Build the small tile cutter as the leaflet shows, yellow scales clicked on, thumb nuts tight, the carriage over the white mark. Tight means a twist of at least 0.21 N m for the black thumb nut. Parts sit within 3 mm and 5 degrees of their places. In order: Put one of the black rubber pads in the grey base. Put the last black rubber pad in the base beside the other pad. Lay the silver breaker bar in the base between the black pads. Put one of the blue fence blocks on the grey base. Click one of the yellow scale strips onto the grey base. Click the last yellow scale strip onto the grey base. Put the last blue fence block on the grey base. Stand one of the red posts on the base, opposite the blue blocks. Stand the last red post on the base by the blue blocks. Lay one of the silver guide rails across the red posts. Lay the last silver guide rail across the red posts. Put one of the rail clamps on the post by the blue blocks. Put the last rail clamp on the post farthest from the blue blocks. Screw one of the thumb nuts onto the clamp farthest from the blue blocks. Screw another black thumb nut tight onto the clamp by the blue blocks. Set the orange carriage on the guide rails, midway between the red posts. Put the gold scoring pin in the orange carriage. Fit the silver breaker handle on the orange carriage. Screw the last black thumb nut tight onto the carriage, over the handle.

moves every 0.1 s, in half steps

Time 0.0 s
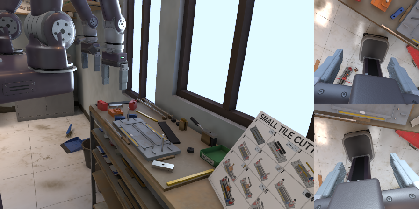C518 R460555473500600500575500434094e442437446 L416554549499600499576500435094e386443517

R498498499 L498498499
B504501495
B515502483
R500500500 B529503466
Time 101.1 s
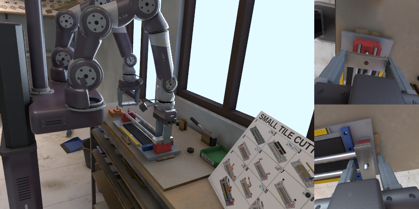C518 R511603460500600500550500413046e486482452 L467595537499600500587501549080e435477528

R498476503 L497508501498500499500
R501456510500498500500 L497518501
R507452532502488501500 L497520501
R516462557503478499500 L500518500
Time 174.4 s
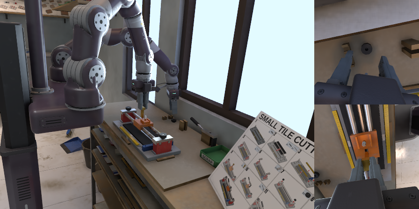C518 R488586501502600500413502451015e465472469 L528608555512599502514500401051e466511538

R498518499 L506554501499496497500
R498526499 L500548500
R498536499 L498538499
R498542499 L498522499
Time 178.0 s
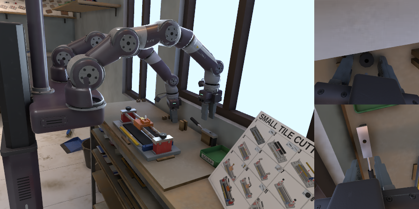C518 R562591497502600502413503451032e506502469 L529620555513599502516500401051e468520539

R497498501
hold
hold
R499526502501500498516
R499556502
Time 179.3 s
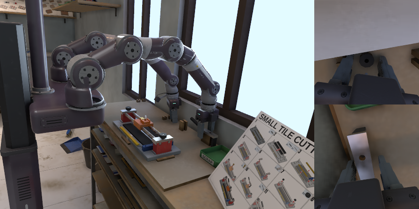C518 R562612498503600502413504451048e510516471 L529620555513599502516500401051e468520539

R498464499
R498480499
R497492501
hold
hold
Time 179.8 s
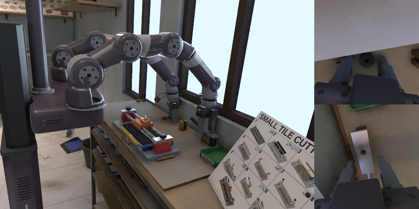C518 R562609498503600502413504451048e509512471 L529620555513599502516500401051e468520539

R498498499
R498498499500500500460 L498498499500500500460
R498498499500500500460 L498498499500500500460
R498498499500500500470 L498498499500500500461
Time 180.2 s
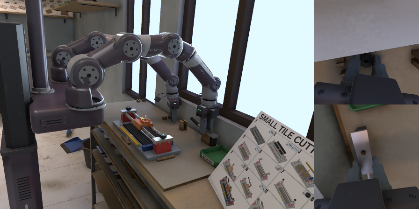C518 R562609498503600502413504451025e509512471 L529620555513599502516500401027e468520538

hold
R497494501 L497494501
R497478501 L497478501
R497458501 L496458500
R497438498 L486434501501500503500
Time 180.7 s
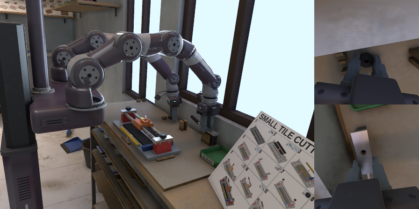C518 R563605498503600502413504451025e508510470 L529616555514599502516500401027e467516538

R492424498 L472418505499500506500
R474426501 L454412513499500511500
R450438504 L438418516498500515500
R424450505497500501500 L433432517498500515500
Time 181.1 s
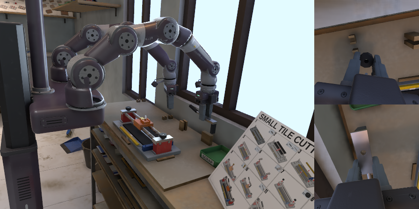C518 R558591498504600502413504451025e503498469 L521600557508600501516500401027e462502539

R406456507 L436450516498500515500
R398464506498500503500 L452468512498500512500
R394468504 L471482507
R394474504 L487492502
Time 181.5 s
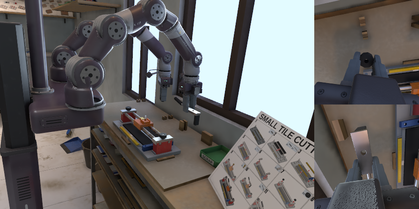C518 R537584499503600501413504451025e490484468 L511592560500600500516500401027e457495540

R393478506 L493496501
R391482505498498503500
R390484504
R389488506500500504500
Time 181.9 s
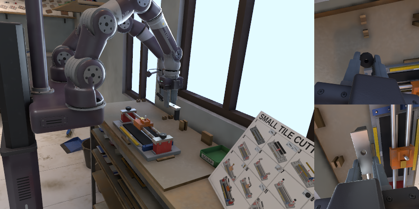C518 R516580500503600501413502451025e477475466 L510592560500600500516500401027e457494540

R390494507
R396502505500500504500
R406508504
R427522502
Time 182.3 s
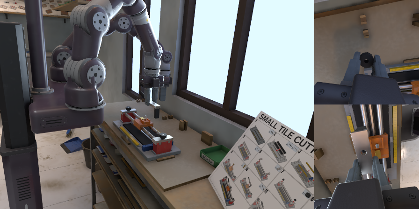C518 R494580501501600500413501451025e466471465 L510592560500600500516500401027e457495540

R451530502499500502500
R474528501e506508522 Le500504500
R491520500
R498510499
